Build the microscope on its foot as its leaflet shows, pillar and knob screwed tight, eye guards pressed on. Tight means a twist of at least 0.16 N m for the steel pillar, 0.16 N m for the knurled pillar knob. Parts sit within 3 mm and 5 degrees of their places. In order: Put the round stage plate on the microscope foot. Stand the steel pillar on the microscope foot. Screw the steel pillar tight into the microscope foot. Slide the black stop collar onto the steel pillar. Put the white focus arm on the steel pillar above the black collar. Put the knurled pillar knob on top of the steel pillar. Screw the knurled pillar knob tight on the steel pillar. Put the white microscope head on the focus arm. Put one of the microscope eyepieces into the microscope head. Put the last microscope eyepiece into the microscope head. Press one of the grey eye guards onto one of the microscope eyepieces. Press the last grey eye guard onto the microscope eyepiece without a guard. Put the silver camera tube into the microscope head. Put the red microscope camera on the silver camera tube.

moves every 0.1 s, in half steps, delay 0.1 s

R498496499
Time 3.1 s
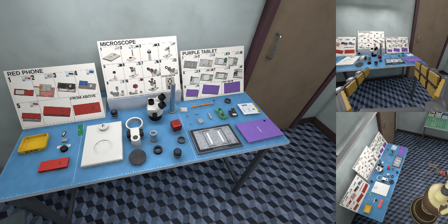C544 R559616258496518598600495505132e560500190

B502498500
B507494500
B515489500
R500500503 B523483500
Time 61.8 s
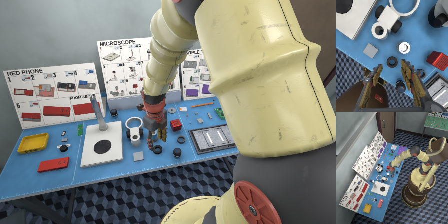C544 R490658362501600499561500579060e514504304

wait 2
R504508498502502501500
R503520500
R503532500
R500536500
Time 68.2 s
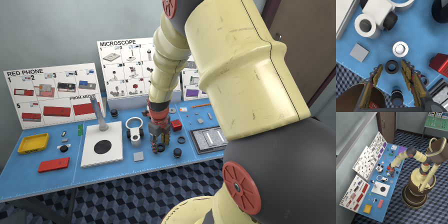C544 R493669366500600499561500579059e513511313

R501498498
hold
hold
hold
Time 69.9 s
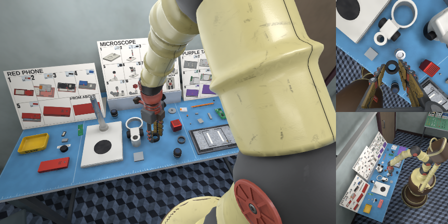C544 R485650369501600500552499586041e514503304

R414428532499478502500
R417426532500478503500
R417426529500478503500
R415426530500478503500
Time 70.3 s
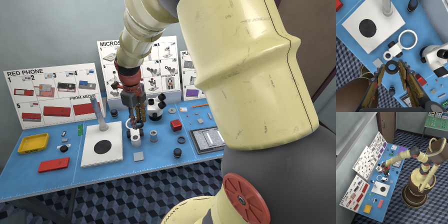C544 R467636376501600500538500593041e509502303

R414428532499478502500
R417428532499478502500
R417428532499480502500
R418426530500480503500
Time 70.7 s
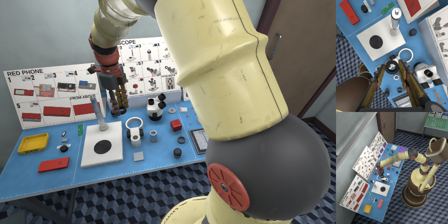C544 R449621383501600499523501597041e502503306

R415426530502478501500
R415428530502478501500
R418430530500480503500
R422436528499480502500
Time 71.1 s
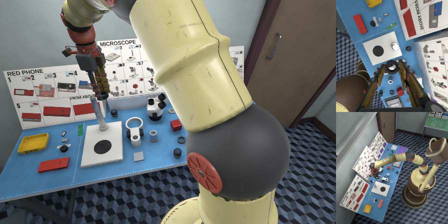C544 R429605391500600499506501600041e492507311

R437464522499484502500
R455498516502488501500
R478522508
R496524502502498501500
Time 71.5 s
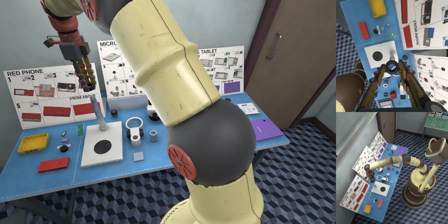C544 R418603395500600499497501600041e486512316

R504522498
R504520498
R504518498
R502516497
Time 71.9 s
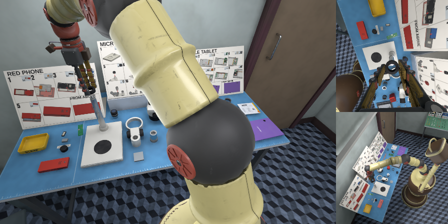C544 R418607395500600499497501600041e485513317

R502506497
hold
R504496498
hold
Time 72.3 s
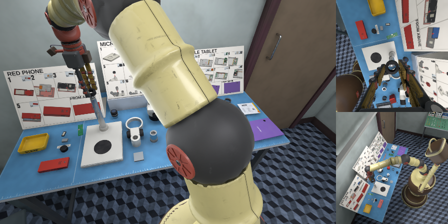C544 R418609395500600499497501600041e485514317

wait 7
R502494497
hold
hold
hold
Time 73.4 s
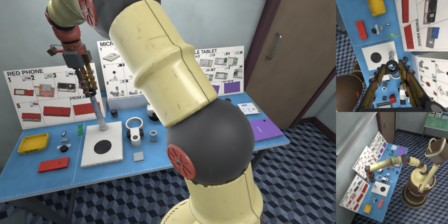C544 R418609395500600499497501600041e485514317

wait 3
R502502497
R504510495502500501500
R504518495
R502518497
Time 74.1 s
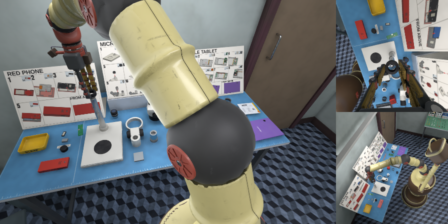C544 R418611395500600500497500600041e485514317

R502516497
R502512497
R504510498
R504512498
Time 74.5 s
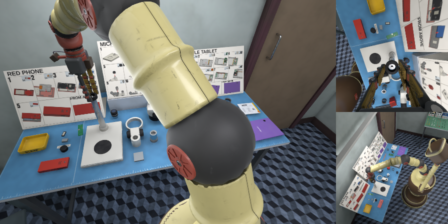C544 R418615395500600500497500600041e485514317

R502524497
R501536498
R501542498
R503542500
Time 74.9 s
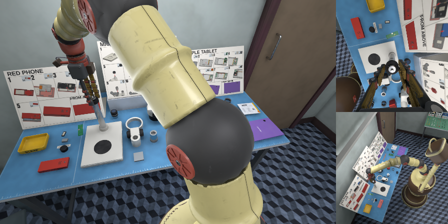C544 R418623395500600499497501600041e483517319

R504542498
R502540497
R502532497
R502524497
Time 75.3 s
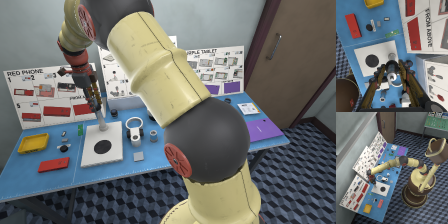C544 R418631395500600500497500600041e482519320

R502518497
R502512497
hold
hold
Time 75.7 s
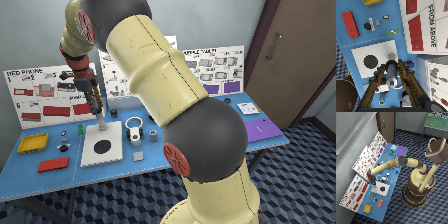C544 R418635395500600500497500600041e481521321

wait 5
R503498500500500500515
hold
hold
hold
hold
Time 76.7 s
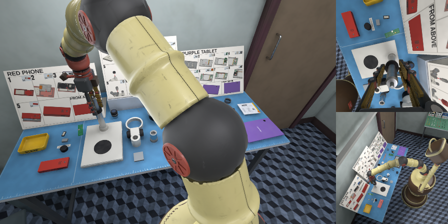C544 R418635395500600500497500600052e481521321

R502494497
hold
R502496497
R501492498
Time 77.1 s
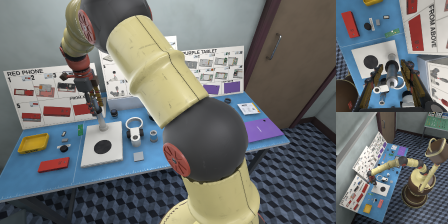C544 R418635395500600500497500600056e481521321

R501482498
R504462498
R504440498
R504422498
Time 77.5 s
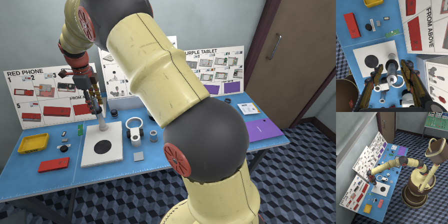C544 R419630395500600500497500600056e482520320

R503410500
R515410494500498500540
R535422487500498500540
R564450476500496500540
